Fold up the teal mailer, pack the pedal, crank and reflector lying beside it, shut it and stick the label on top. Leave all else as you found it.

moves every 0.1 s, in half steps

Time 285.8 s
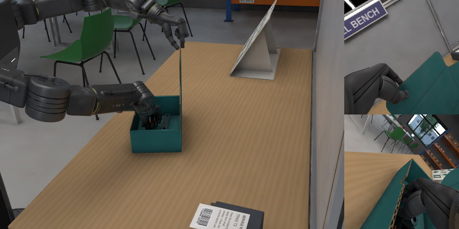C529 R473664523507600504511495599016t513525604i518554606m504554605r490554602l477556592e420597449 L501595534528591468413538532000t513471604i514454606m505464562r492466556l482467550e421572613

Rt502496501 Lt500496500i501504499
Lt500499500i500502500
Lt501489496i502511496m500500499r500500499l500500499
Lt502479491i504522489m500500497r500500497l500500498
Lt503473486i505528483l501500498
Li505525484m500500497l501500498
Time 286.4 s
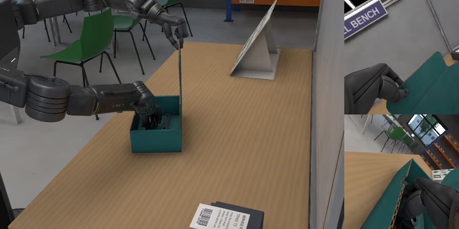C529 R473664523507600504511495599016t513525604i518554606m504554605r490554602l477556592e420597449 L501596534527591468413537532000t514469604i514458605m505464560r492466553l482467548e421572613

Lt502473487i505525485m500500497r500500498l501500498
Rt502496501 Lr500500498
Lm500500497r500500498l500500498
hold
Lm500500498r499500498l500500498
Lm500500498r499500498
hold
Lm500499498r500499498l500499499
L499498497
hold
Rt502495501
Lr500499499l500499499
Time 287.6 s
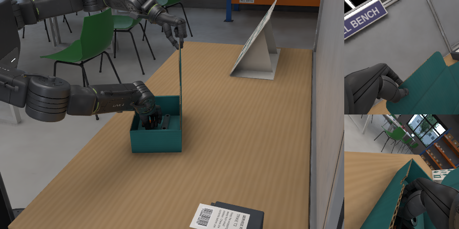C529 R473664524507600504511495599017t513525604i518554606m504554605r490554602l477556592e420597449 L502596534527591468413537532000t514468604i514458605m505462553r492465547l482465543e421572613

hold
hold
L479500499496498488500
L461504501492498476500
L452506502485500465500
L455508501484502458500
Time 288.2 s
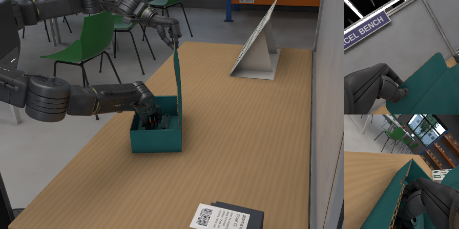C529 R473664523507600504510495599016t513525604i518554606m504554605r490554602l477556592e420597449 L498596534536587466417547529000t514468604i514458605m505462553r492465547l482465543e418575617

Rt502496502 L463508501482502455500
L470510500483502453500
L472514500482500451500e468600522
L472520500482500451500
L470532500480500450500
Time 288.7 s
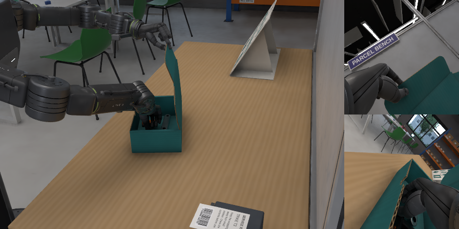C529 R473664523507600504510495599016t512525605i518554606m504554605r490554602l477556592e420597449 L492597535562565456438575522000t514468604i514457605m505462553r492465547l482465543e413592623

L472544500482500451500
L479556499481500453500
Rt503496500 L490566498484500456500t502476488i506528484r500499500
L499570497485500460500e433654439
L507574498488500464500t502479490i506529483e428650416
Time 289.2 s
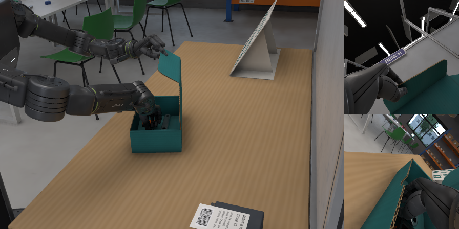C529 R472664524507600504510495599017t512525605i518554606m504554605r490554602l477556592e420597449 L488603535577540450461591514000t512465603i514455606m505462553r492464547l482465543e402618620

L515576499490498469500e432632407
Rt503496501 L519576501492498476500e453592423
L515562499495498485500t504477488e474550450
Le492520476
hold
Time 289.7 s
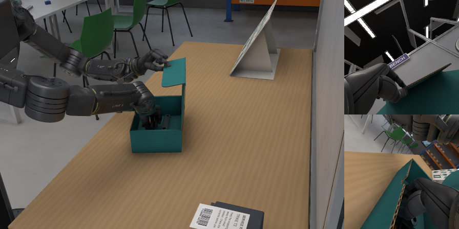C529 R473664523507600504510495599016t512525604i518554606m504554605r490554602l477556592e420597449 L491613535583522448478597507000t511467603i514456605m505462553r492464547l482465543e394635607

Rt504495501
hold
L503512499503500503500
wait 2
R496502499 L498504499t504482492i504522489
R496490499 L492498499t501494498i501508497
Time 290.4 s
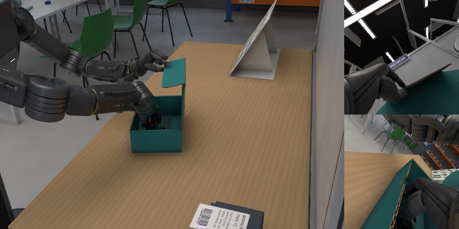C529 R473664523507600504510495599016t512525604i518554606m504554605r490554602l477556592e420597449 L491614535583522448479597507000t511467603i514456606m505462553r492464547l482465543e394635607

R496472499t504496502 L483492500t500501500i500499500
R494454498 L473488499t500501500i500499500
R494436500t498502500 L461484501t500502500i500499500e463530484
R492428499t497504499 L453480500t500503500i500499499e459530485
R492424499 L449480500t500506500i499495499m500500501r500501501l500500501e463522497
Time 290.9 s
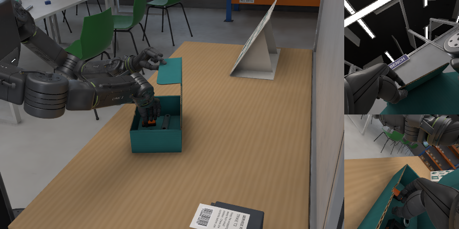C529 R472656523507600504511495599018t514523605i518554606m504554605r490554602l477556592e420592446 L486611535582524449477597508000t510469603i514451606m505462553r492464547l482465543e388640605

R489422500e502452484 L447478500501500503500t501511500i499488498m500500503r500500503l500500502e477502523
R485422499e500450483 L444478501501500504500t501511501i499486498m500501503r500502505l500501502e491480548
R481428499e498454482 L446480502502500507500t502507501i500488498m500501506r500501503l501502505
R481446499 L460486500i500493499m500501506r500502503l500501503
Lt501501500i500499500m500500505r500501503
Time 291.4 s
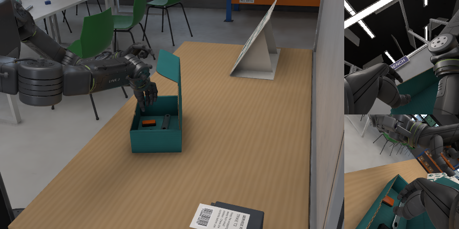C529 R470643523507600504510495599017t513524605i518554606m504554605r490554602l477556592e420583442 L477608535582526449475596509019t512481604i513436604m505464558r492466551l482467547e386637613

R494488500 Li500504502l500500501
Lt500501500r500500502
Li500504501m500500501r500500502l501501502
Ll500500501
Ll500500501
hold
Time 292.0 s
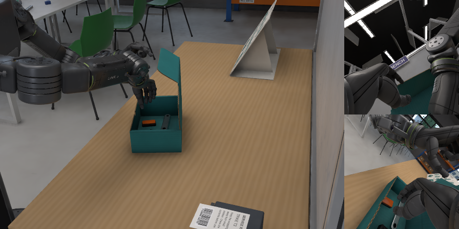C529 R469640523507600505510495599017t513524605i518554606m504554605r490554602l477556592e420582442 L475607535582527449474596509018t512482604i513439605m505464562r492467556l482467550e386636614

L497500501
R497498501
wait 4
Rt500497501i500505501m500497498r500499500
Rt499486502i498516502m500487488r500490494l501496499
Rt500475500i497525500m501483474r501481479l504483490
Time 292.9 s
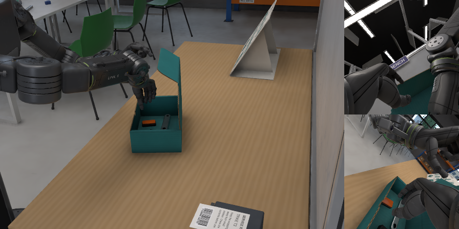C529 R469640523507600505510495599022t513520606i517560607m503548601r490551601l477555592e420582442 L475607535582527449474596509018t512482604i513439605m505464562r492467556l482467550e386636614

Rt500471498i496528497m502489467r502480462l506476473
Rt500478497m501498473r501491464l504483464
Ri498510497m500500485r500500478l501495473
Rm500499493r500501494
Rr500500498l500500496
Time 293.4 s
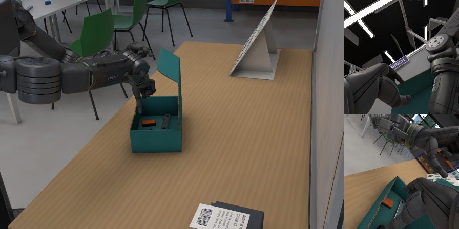C529 R469640523507600505510495599059t513490603i513587605m505537563r491533558l482533553e420582442 L475607535582527449474596509018t512482604i513439605m505464562r492467556l482467550e386636614

Rr500500498l500500498
hold
Rl500500498
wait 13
R503490475516520508500t500508501i500496501 L504500529495500509500t500502500i500498500
R508482450531540515500t500513501i500490501 L512504560487500517500
R512476428543558522500t500514500i500488500 L520506584483498524500
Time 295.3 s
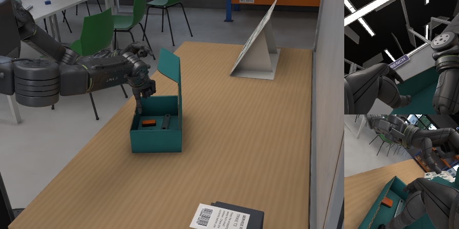C529 R470639521504599510518489598049t513497605i513581606m505536562r491534556l482532550e418583438 L476608539581528448471595507020t512483604i513438605m505464562r492467556l482467550e385635617

R511474419548566526500t500512500e445518412 L524506592479498528500
R511472417549568529500t500512500i500492499 L528508593478496532500
R511472417549568529500t500507500i500490500 L529510589474496535500
R511472419549568529500t500505500i500495500 L532510582473496539500
R511472419548568526500i500495500 L533512572470496542500
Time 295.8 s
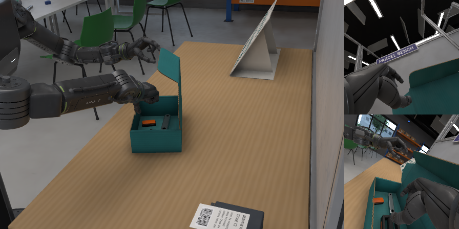C529 R472634506498591541562469572026t513512604i513566605m505536562r491534556l482532550e407586421 L481610556574537444451587492021t512484604i513437605m505464562r492467556l482467550e382628627

R509474418550570527500t500503500 L537512562469496544500e518438545
R509474418550570527500t500502500i500496500r500500499 L535514555469496544500e522438538
R508474420549568529500t501509499i501489499m500500498r500500498l501501498 L537514545468496546500
R509474422549568529500t500502500i500498500m500501500r501500500l501500500 L536514536468496546500
R509472422550568527500t500499500i500503500m500500501e473422480 L536514530466496545500e523462513
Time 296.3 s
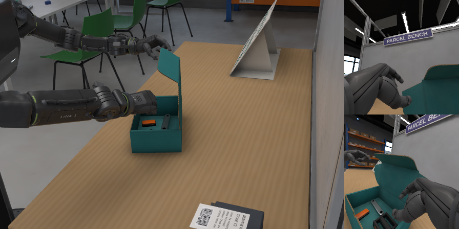C529 R474629493507576565590467529016t513518604i513558605m505536561r491534555l482533549e396580411 L488613565564544437430567475021t512484604i513437605m505464562r492467556l482467550e386617634

R512472421548568526500r500500501l500500501 L536514524466496545500e534448512
R515474418548570526500 L535514521468496546500e535446509
R523474419547568528500 L536512519468496546500e537440509
R539476423545568527500 L536514519468496548500
R558478428544564527500 L536514519468496548500
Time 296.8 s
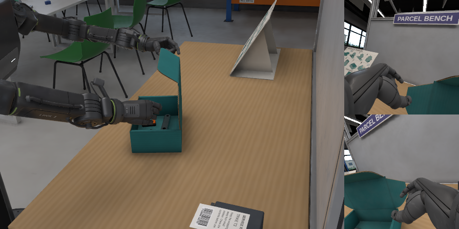C529 R479623478529554579596484476022t513516604i513563605m505536563r492534556l482533550e392568408 L495616569552546428415536462021t512484604i513437605m505464562r492467556l482467550e392607636

R592484446531548520500 L536516517468496546500
R615488465519530511500 L532514516469496544500
R595494484509514505500 L523510513478498532500
hold
R522496499 L503500503
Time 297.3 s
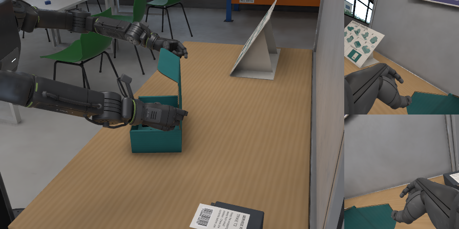C529 R497620469544544578587501451022t513516604i513563605m505536563r492534556l482533550e400567414 L501620572540544419410501456021t512484604i513437605m505464562r492467556l482467550e398599636

R504496501
hold
hold
hold
hold
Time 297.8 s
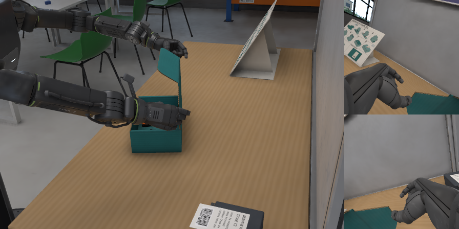C529 R498620469544544578587500450022t513516604i513563605m505536563r492534556l482533550e400567415 L501619572540544419410500456021t512484604i513437605m505464562r492467556l482467550e398598636

R496498516503500499500 L495498483498500499500
R497498531 L495498468
R497498544503502497500 L495500456496500499500
R497498548503502497500 L497500450
R497496550503502497500 L495500449496500499500
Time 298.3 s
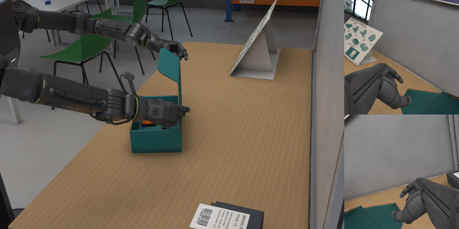C529 R498620474545542579587500450022t513516604i513563605m505536563r492534556l482533550e403567417 L501619568540543419410500456021t512484604i513437605m505464562r492467556l482467550e400601633

R495496547 L494498451496500499500
R496496535 L494500464496500499500
R497498520501500498500
L497498490
hold
